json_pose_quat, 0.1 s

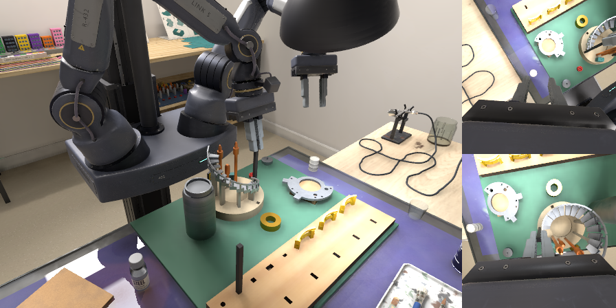R 358 88 144, 25 -1 -97, -6 -100 0, 8. L 359 302 199, 35 -24 -91, -57 -82 0, 35. Base. Camera 795 -361 488, -66 56 -51, 65 76 0
{"right": {"position": [0.358, 0.088, 0.144], "rotation": [0.003, 0.991, -0.028, 0.128], "gripper": 0.008}, "left": {"position": [0.359, 0.302, 0.199], "rotation": [0.066, 0.931, -0.292, 0.207], "gripper": 0.035}, "base": [0.000, 0.000, 0.000]}

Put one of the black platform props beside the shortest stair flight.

{"right": {"position": [0.358, 0.088, 0.140], "rotation": [0.003, 0.991, -0.023, 0.132]}}
